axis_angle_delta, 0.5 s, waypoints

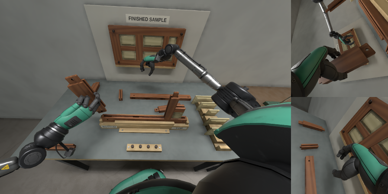R 638 -285 973, 15 10 -98, 85 49 18, 42, tips 15 18 125, 23 75 125, 6 75 125, -10 40 66, -22 39 60. L 474 66 1007, 97 -23 -6, 21 94 -25, 54, tips 16 -16 127, 25 -85 126, 3 -85 125, -10 -40 66, -21 -39 60. Base. Head -24 41. Camera 119 -34 1326, 62 -31 -72, -40 -91 4

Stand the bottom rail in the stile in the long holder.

right position: 0.0 0.0 0.0; gripper: 4.2; thumb: 0.0 0.0 0.0; index: 0.0 0.0 0.0; middle: 0.0 0.0 0.0; ring: 0.0 0.0 0.0; little: 0.0 0.0 0.0
left position: -0.7 -3.7 -1.7; rotation: 0.67 -0.47 -0.58 15.3; gripper: 3.9; thumb: 0.0 -1.6 -0.2; index: 0.0 0.7 0.0; middle: 0.0 0.6 -0.1; ring: 0.0 0.0 0.0; little: 0.0 0.0 0.0
base: 0.0 0.0 0.0
